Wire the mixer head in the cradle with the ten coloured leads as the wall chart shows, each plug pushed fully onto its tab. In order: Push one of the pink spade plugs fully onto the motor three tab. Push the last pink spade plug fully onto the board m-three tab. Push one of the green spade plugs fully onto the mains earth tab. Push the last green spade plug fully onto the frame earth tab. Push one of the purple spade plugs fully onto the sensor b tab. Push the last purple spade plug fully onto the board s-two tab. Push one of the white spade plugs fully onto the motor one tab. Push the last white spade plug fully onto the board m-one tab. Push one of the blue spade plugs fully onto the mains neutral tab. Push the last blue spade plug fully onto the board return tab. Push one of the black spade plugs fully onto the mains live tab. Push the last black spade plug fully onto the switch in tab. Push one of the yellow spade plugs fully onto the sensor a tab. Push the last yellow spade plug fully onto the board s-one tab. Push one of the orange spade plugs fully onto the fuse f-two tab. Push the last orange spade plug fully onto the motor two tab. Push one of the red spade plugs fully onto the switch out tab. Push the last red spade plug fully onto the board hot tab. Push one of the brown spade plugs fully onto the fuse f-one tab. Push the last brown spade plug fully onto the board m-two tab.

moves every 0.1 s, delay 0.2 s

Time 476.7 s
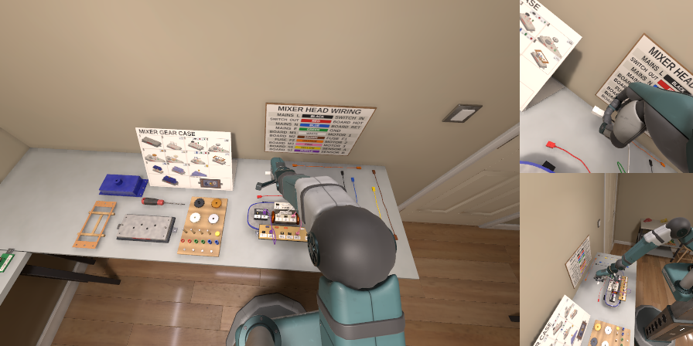C558 R516679359493598521494479598000t517546605i519555608m507545562e531564265 E582558

R493497469516482479500
R494498469516483478500
R495499470517484478500
R495498470517485478500
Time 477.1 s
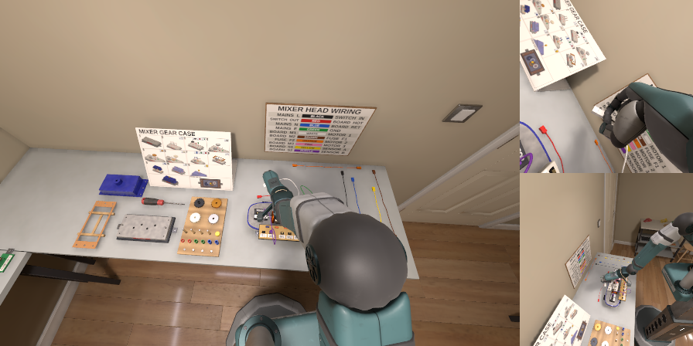C558 R514677348511591541464465586000t517546605i519555608m507545562e529561262 E582558

R498499469518487477500
R503499468519488476500
R510500467519491475500
R516500467519494476500
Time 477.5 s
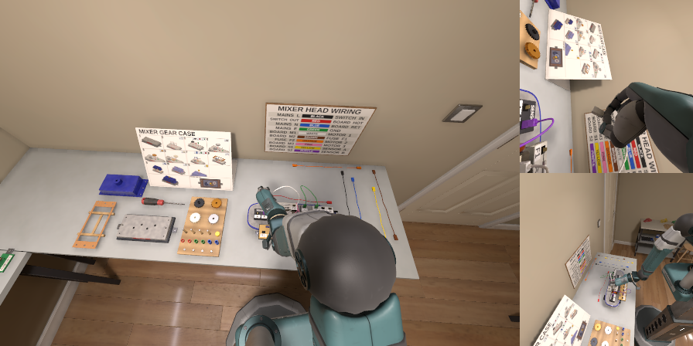C558 R513676336526570566434463565000t517546605i519555608m507545562e526561262 E582558

R522502468517497477500
R525504472515500479500
R523510478513501484500
R518516484510502488500
